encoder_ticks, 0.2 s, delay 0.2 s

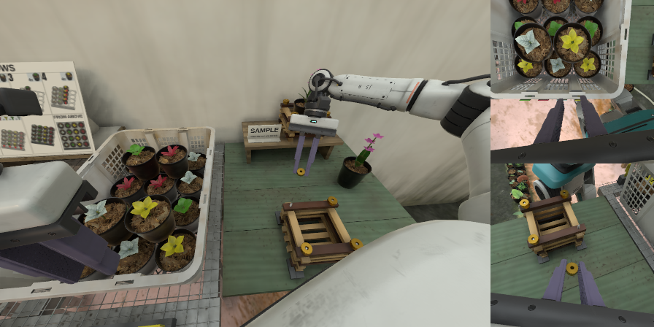R joints 104 66 -110 83 -56 100 -113, 388 -362 934, -37 36 -86, 76 64 -5, 24. L joints 114 38 -82 125 119 -97 -104, 300 119 1049, 0 1 -100, -24 -97 -1, 35. Torso joints 330. Base. Camera 144 -38 1305, 65 -33 -68, -45 -89 0
3233,2801,801,2992,1406,3182,763,24,3346,2477,1113,3471,3398,943,869,35,330,0,0,2048

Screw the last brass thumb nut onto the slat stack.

3143,2757,824,3002,1544,3216,696,0,3346,2477,1114,3471,3398,943,869,34,330,0,0,2048
